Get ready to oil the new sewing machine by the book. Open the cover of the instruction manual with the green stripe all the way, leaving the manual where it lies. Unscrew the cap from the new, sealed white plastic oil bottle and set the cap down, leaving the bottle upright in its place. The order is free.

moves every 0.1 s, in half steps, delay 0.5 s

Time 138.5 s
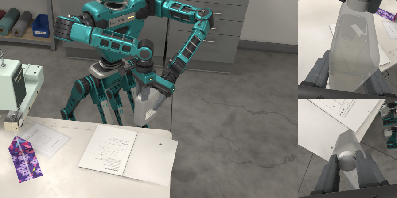C538 R510731544500600500436500577030e438665554 L517750553445551433423500564053e579693650

R500498502500394500500e502506498 L501496496500510500500
R500500502500394500500 L503498495500510502500
R501498504500396500500 L503496495500512502500
R498500502500396500500e500496502 L501498496500510500500
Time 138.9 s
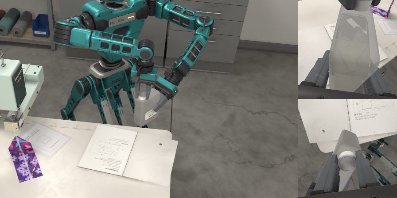C538 R510731544500600500400500507030e437669552 L518750552439551439430500571053e580703651

R498500502500394500500 L501498496500510502500
R498498502500394500500 L503498495500512502500
R500500502500394500500e500498500 L505498495500510502500
R500500500500396500500 L503498495500510502500
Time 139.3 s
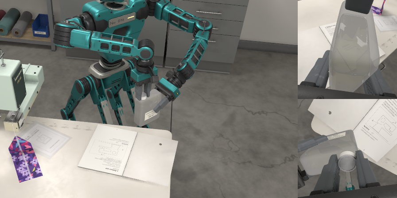C538 R510731544500600500426500433030e437670551 L519750551433550445437501577053e579708650

R498498502500396500500 L503496495500510502500
R498498500500394500500 L503498495500510502500
R498498500500394500500e496500501 L503498495500510502500
R498498500500396500500 L503498495500510502500
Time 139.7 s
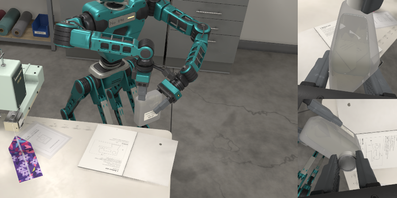C538 R510730544500600500497500400030e437670551 L520750550428550452445501583053e577711648

R498498500500396500500 L503496495500512502500
R498498500500394500500e498496502 L503498495500512502500
R500500500500394500500 L501498496500510502500
R500498500500394500500 L501498496500510502500
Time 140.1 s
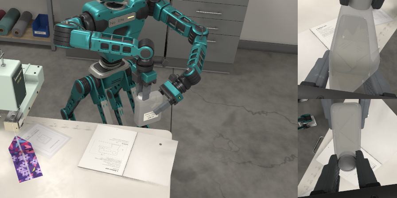C538 R510730544500600500570500429030e437670551 L520750550424551458452501588053e574712645

R500498500500394500500e500498500 L501498496500512502500
R500498498500396500500 L501498496500512502500
R500498500500396500500 L501498496500512500500
R500500500500402500500 L501498496500510500500
